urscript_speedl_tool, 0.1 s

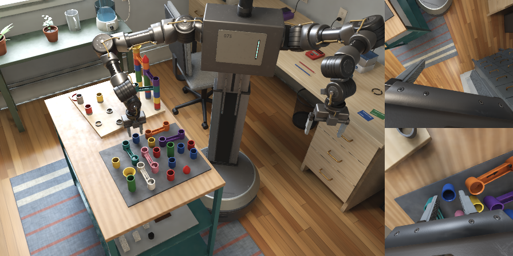R -247 1292 1237, 0 100 0, 93 0 37, 48. L 527 949 933, 0 100 -1, 99 0 -11, 110. Base. Camera 1368, 2 71 70, 100 -3 0

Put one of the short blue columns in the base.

speedl(in_tool([-0.001, -0.011, 0.095, 0.00, 0.00, 0.00]), a=5) # right
rq_move(144) # right
speedl(in_tool([0.000, 0.000, 0.000, 0.00, 0.00, 0.00]), a=5) # left
rq_move(0) # left
set_base([0.000, 0.000, 0.00])
